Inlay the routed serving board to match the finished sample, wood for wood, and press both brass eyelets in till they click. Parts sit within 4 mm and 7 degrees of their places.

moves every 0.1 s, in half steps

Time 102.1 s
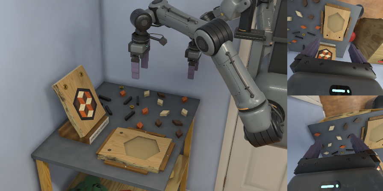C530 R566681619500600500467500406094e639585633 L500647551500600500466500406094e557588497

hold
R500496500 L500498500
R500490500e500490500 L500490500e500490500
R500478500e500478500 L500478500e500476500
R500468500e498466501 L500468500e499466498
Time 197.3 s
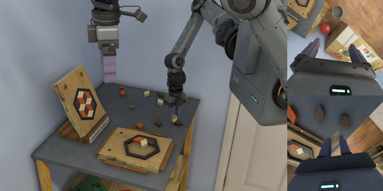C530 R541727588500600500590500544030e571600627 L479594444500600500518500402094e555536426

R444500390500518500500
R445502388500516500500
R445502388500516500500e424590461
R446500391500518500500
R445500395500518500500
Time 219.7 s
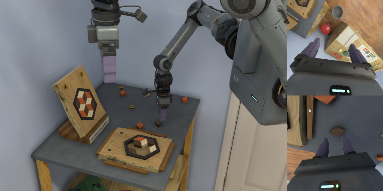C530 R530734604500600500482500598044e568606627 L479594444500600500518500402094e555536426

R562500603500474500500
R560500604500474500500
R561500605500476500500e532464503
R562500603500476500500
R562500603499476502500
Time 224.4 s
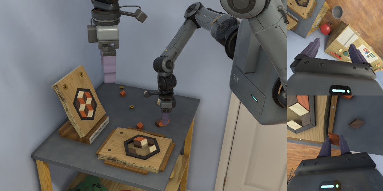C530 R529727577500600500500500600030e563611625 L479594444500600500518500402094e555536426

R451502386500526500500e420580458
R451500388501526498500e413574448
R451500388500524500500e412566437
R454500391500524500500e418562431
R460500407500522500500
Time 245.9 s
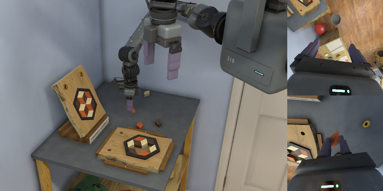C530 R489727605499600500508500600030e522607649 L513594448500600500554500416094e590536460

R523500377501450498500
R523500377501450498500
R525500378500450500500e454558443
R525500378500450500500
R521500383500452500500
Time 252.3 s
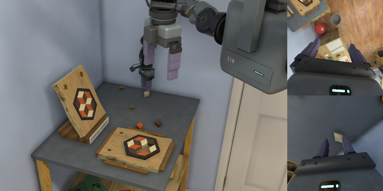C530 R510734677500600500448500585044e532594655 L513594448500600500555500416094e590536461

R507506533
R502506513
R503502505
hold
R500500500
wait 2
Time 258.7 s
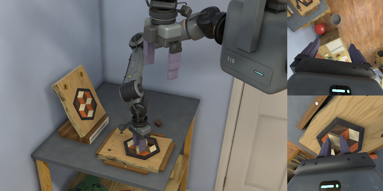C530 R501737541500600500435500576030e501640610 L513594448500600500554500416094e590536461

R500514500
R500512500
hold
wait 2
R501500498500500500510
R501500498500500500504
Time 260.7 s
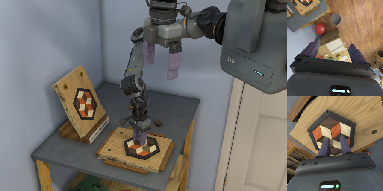C530 R500734553500600500429500571034e504634621 L513594448500600500554500416094e590536460

R502498625500474500500
R501500627500472500500
R502502625500472500500
R502502609500476500500
R500502587500482500500
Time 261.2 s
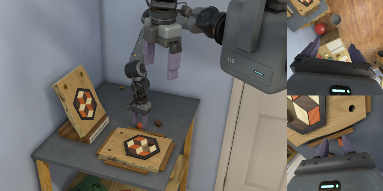C530 R501734587500600500414500551044e516618643 L513594448500600500554500416094e590536460

R499504560500488500500
R500506535500492500500
R500506515
hold
hold
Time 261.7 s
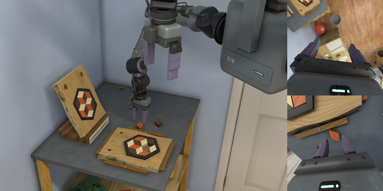C530 R501735596500600500411500545044e519613647 L513594448500600500554500416094e590536461

hold
hold
R500512500
R500524500
R502532499
R501532498
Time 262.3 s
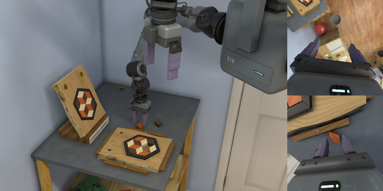C530 R501740595500600500411500545044e518616645 L513594448500600500554500416094e590536461

R498526499
R500518500500500500475
hold
R500502500
hold
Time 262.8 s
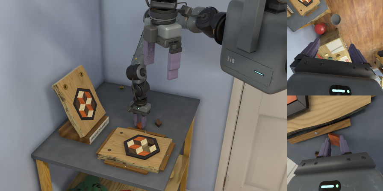C530 R501744596500600500411500545030e517619644 L513594448500600500554500416094e590536461

hold
hold
R500498500
R501484498
R502468494500506500500
R508452473500526500500
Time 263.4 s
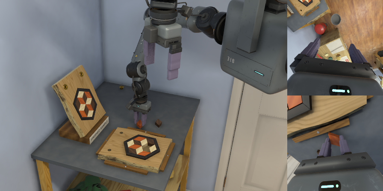C530 R501739594500600500413500549030e518617645 L513594448500600500554500416094e590536461

R517444449500544500500
R520448437501554498500
R521460433501558498500
R522474429500560500500
R522486429500562500500e471532463
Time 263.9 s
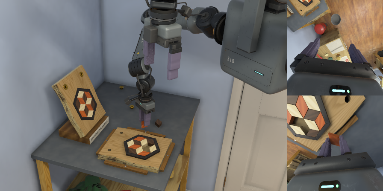C530 R507728576500600500450500587030e515619641 L513594448500600500554500416094e590536461

R522492431500560500500e467532455
R522496431500560500500e471540450
R522500431501562498500
R524502432501562498500
R521500433502558501500
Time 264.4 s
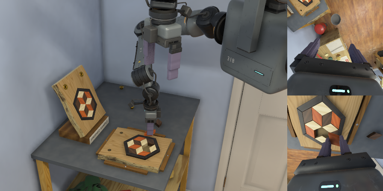C530 R513727558500600500505500600030e507630628 L513594448500600500554500416094e590536460

R520500439502554501500
R513500454500542500500
R509500469500528500500e485508471
R504500485500514500500e486494484
Re491492493
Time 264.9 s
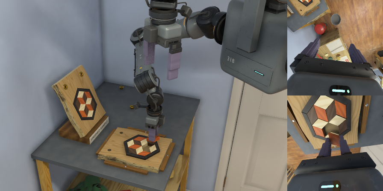C530 R516727548500600500533500594030e503636617 L513594448500600500554500416094e590536460

hold
hold
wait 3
R493506502
R486516506
R479524507500502500500
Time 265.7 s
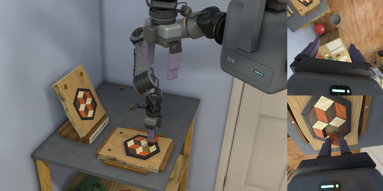C530 R514729549500600500533500594030e503635617 L513594448500600500554500416094e590536460

R479528507
R484526506
R490522505
R495516503
R500512500
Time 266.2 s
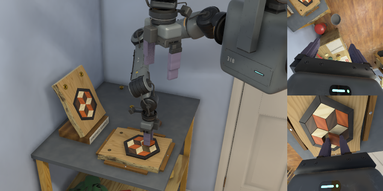C530 R511735550500600500534500594030e504637618 L513594448500600500554500416094e590536460

R501512498
R502514501
R501514502
R501516502
R501518502
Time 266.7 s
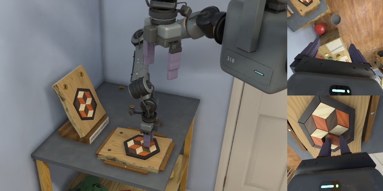C530 R511737550500600500534500594030e504637617 L513594448500600500554500416094e590536460

hold
hold
hold
R501498498500500500510
R502498499500500500504
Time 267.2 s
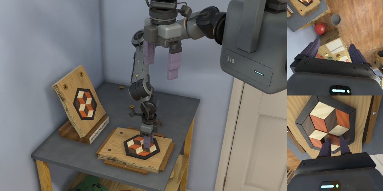C530 R511739550500600500534500594030e504638617 L513594448500600500554500416094e590536460

R500500500
hold
R500500500
hold
hold
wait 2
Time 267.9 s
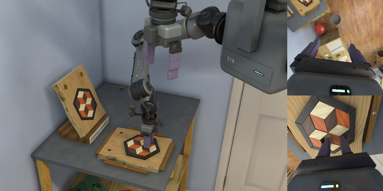C530 R511739550500600500534500594034e504638617 L513594448500600500554500416094e590536460

R502484507500502500500
R505472518500506500500
R513474556500520500500
R524484590500532500510
R532494615500540500500
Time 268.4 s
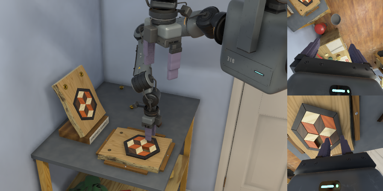C530 R514734562500600500547500588034e508632628 L513594448500600500554500416094e590536460

R532500620498544499500
R533502624500544500500
R532502621500542500500
R528502606498538499500
R521502587500532500500
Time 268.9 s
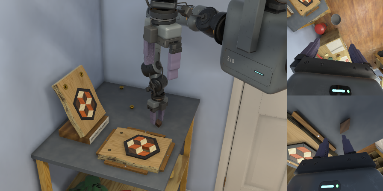C530 R522734594500600500578500563044e522611649 L513594448500600500554500416094e590536460

R515504558500520500500
R509506534500512500500
R504506516
hold
hold
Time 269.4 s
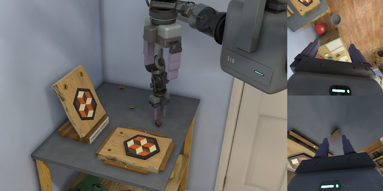C530 R525735603500600500584500554044e525606651 L513594448500600500554500416094e590536460

hold
hold
R502512499
R502524499
R502532499
R500532500
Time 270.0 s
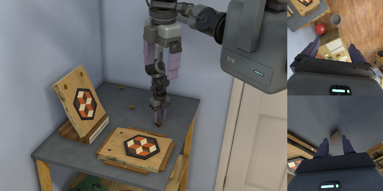C530 R525741603500600500584500554044e524610650 L513594448500600500554500416094e590536460

R500524500
R500516500500500500475
R500510500
hold
hold
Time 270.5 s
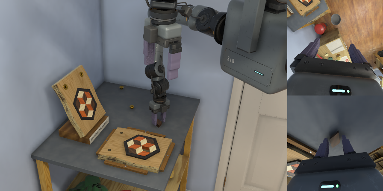C530 R525744603500600500584500554036e523613649 L513594448500600500554500416094e590536460

hold
hold
R500496500
R501482498
R498466491500496500500
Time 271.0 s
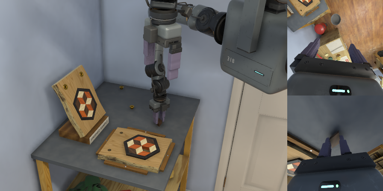C530 R525741603500600500584500555030e523612650 L513594448500600500554500416094e590536460

R492446464500488500500
R486434432500480500500
R482444403500472500500
R479460386500466500500
R477478377500462500500e441576431
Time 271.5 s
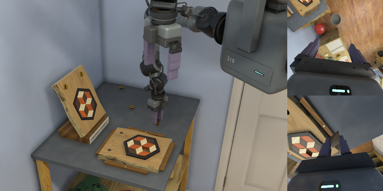C530 R521727580500600499568500573030e519616645 L513594448500600500554500416094e589536460

R475492376500462500500
R474498374502462501500
R477500377502464501500
R481500393500468500500
R485500415500474500500e465524417
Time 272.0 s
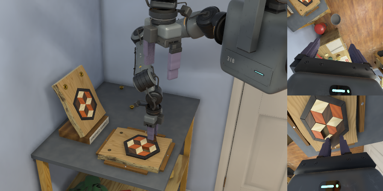C530 R515727548500600500540500592030e504635619 L513594448500600500554500416094e589536460

R489500443500482500500e473506440
R492500464500490500500e481496463
R498500485500494500500e488492482
Re493492494
R500500500
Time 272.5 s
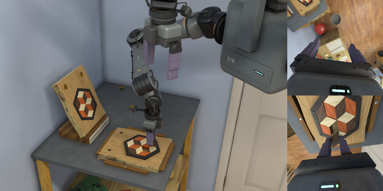C530 R513727541500600500533500594030e499635609 L513594448500600500554500416094e590536460

hold
hold
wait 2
R493508504
R484516506
R479524507
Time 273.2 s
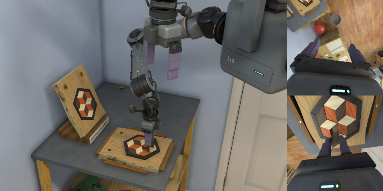C530 R511729542500600500533500594030e499635609 L513594448500600500554500416094e590536460

R479528507
R484528506
R491524504
R496516501
R500512500
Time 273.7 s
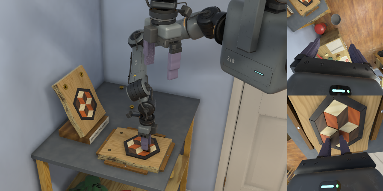C530 R508735543500600500533500594030e500636610 L513594448500600500554500416094e590536460

R500512500
R500514500500502500500
R499514502
R500512500
hold
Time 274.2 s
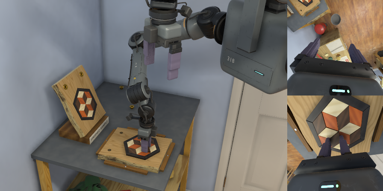C530 R508739543500600500534500594030e501638609 L513594448500600500554500416094e589536460

hold
hold
R500500500500500500510
R500500500500500500504
hold
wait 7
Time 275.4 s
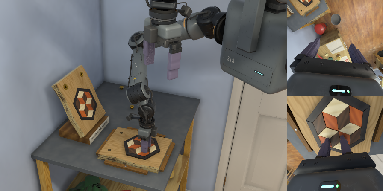C530 R508739543500600500534500594034e501638609 L513594448500600500554500416094e590536460

R499486504
R498474514500502500500
R491474547500508500500
R485484581500512500505
R480492605500514500500
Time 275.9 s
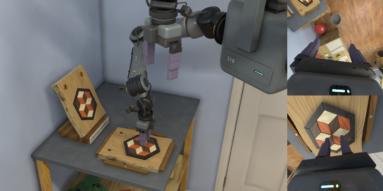C530 R506734553500600500539500592034e503633619 L513594448500600500554500416094e590536460

R479498610498516499500
R480500615500518500500
R479500617500518500500
R478500614500518500500
R477502616500518500500
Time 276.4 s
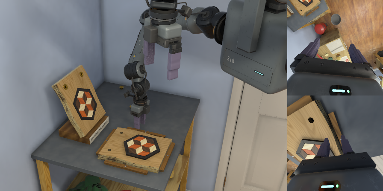C530 R500734584500600500553500585039e514618641 L513594448500600500554500416094e590536460

R478502614500518500500
R478500614500516500500
R480500615500516500500
R479502617500518500500
R478502614500518500500
